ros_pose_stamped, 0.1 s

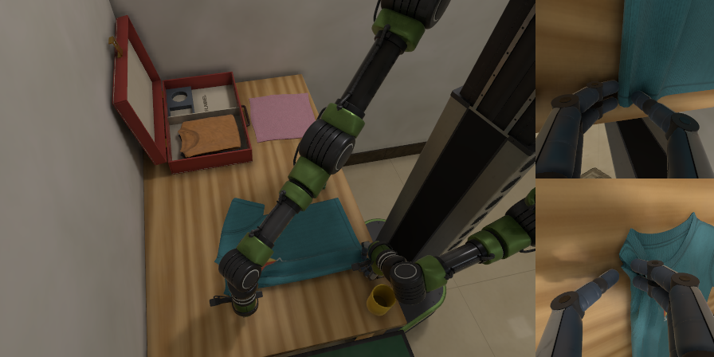R 633 -43 22, -11 -39 -91, -25 -88 41, 14, tips 0 -15 145, 12 16 146, -12 17 147. L 269 55 22, -9 -31 -95, -26 -91 33, 15, tips 0 17 146, 12 -16 147, -12 -15 147. Base. Camera 756 299 1050, -30 -51 -80, -87 50 1
right_pose: {position: {x: 0.6326, y: -0.0429, z: 0.0217}, orientation: {x: 0.969, y: -0.137, z: -0.026, w: 0.205}}
right_gripper: {position: 0.0144}
right_thumb: {thumb_x: 0.0000, thumb_y: -0.0154, thumb_z: 0.1449}
right_index: {index_x: 0.0115, index_y: 0.0156, index_z: 0.1464}
right_middle: {middle_x: -0.0115, middle_y: 0.0166, middle_z: 0.1466}
left_pose: {position: {x: 0.2687, y: 0.0546, z: 0.0215}, orientation: {x: 0.977, y: -0.136, z: -0.022, w: 0.163}}
left_gripper: {position: 0.0150}
left_thumb: {thumb_x: 0.0000, thumb_y: 0.0167, thumb_z: 0.1457}
left_index: {index_x: 0.0115, index_y: -0.0156, index_z: 0.1469}
left_middle: {middle_x: -0.0115, middle_y: -0.0154, middle_z: 0.1467}
base: {forward: 0.0000, left: 0.0000, turn_left: 0.000}

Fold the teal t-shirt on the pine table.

right_pose: {position: {x: 0.6325, y: -0.0425, z: 0.0231}, orientation: {x: 0.970, y: -0.136, z: -0.028, w: 0.198}}
right_gripper: {position: 0.0255}
right_thumb: {thumb_x: 0.0000, thumb_y: -0.0250, thumb_z: 0.1459}
right_index: {index_x: 0.0115, index_y: 0.0204, index_z: 0.1465}
right_middle: {middle_x: -0.0115, middle_y: 0.0203, middle_z: 0.1467}
left_pose: {position: {x: 0.2690, y: 0.0543, z: 0.0235}, orientation: {x: 0.978, y: -0.135, z: -0.024, w: 0.156}}
left_gripper: {position: 0.0231}
left_thumb: {thumb_x: 0.0000, thumb_y: 0.0216, thumb_z: 0.1457}
left_index: {index_x: 0.0115, index_y: -0.0206, index_z: 0.1468}
left_middle: {middle_x: -0.0115, middle_y: -0.0203, middle_z: 0.1468}
base: {forward: 0.0002, left: 0.0000, turn_left: 0.000}
